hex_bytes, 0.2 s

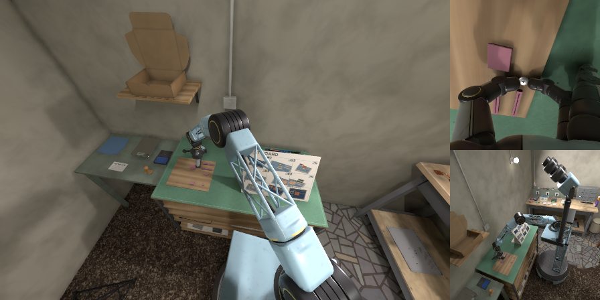R -190 911 695, 0 100 2, -1 -2 100, 12, tips 0 -21 157, 30 111 169, 0 15 160, -30 113 167. Base. Head 15 48. Camera 1741, 0 74 67, 100 0 0

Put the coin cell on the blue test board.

8028047B7800800800FFF800800800800800800800800800800800800800800800800800
